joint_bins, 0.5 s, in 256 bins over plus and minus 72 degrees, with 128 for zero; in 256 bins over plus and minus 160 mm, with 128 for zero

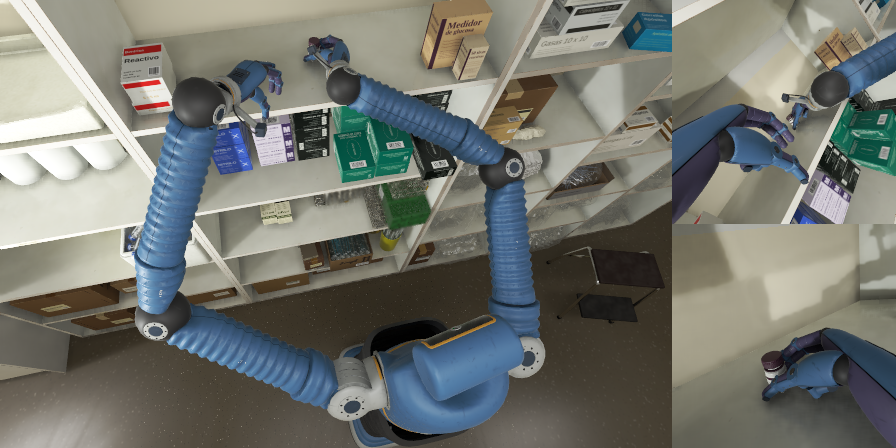R joints 124 7 -86 67 -128 77 -48, 875 173 1702, 73 51 -46, 63 -76 14, 29, tips 14 21 145, 24 65 142, 6 65 142, -9 35 58. L joints 139 52 -82 82 112 -76 8, 619 319 1791, 35 -24 -90, -74 52 -43, 46, tips 14 -11 144, 24 -72 143, 6 -72 142, -9 -31 70. Torso joints 473. Camera -21 311 2400, 44 -11 -89, -21 -98 2

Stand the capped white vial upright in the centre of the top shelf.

128 128 128 128 128 128 128 32 129 128 128 128 128 128 128 128 128 128 129 128 128 128 128 128 128 128 128 101 128 128 128 128 128 128 128 128 128 128 128 128 128
